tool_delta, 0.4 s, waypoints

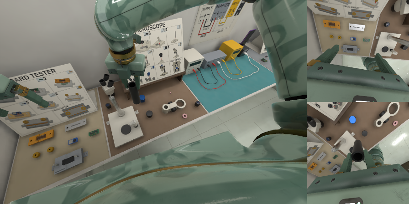R -81 305 264, 1 100 -1, 99 -1 -11, 35. L -426 296 158, -1 100 2, 96 0 29, 110. Base. Camera 605, 0 85 52, 100 0 0

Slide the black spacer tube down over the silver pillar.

R515381448501501500465 L500500500500500500500
